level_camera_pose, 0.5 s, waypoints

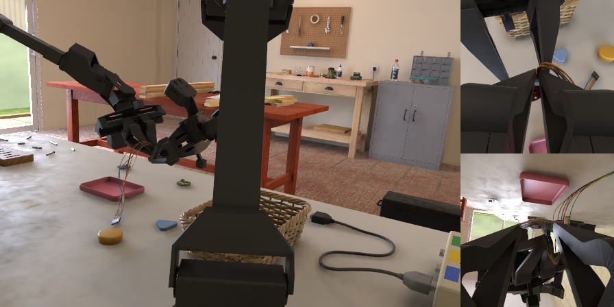R -134 211 824, -75 50 43, -42 15 -90, 34. L -147 205 822, 59 60 -54, -74 15 -65, 3. Camera 317, 1 23 97, 100 -6 0
R467553456425550543458515410034 L463551456559560446426515435003

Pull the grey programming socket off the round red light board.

R466553456425549544458515411024 L463551456559561447426514435000
